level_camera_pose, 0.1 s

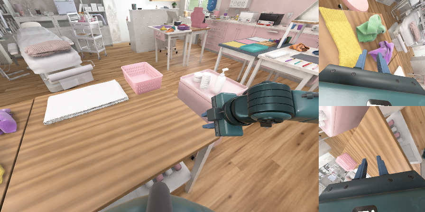R 159 315 297, -20 81 55, 0 56 -83, 28. L -745 373 248, -62 58 53, 22 -51 83, 30. Base. Head 0 40. Camera 1283, 0 64 77, 100 0 0
R540579324480581555500556417028 L314593312438558553522449583030 B500500500 E500500

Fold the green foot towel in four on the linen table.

L311595311440561552511441580030
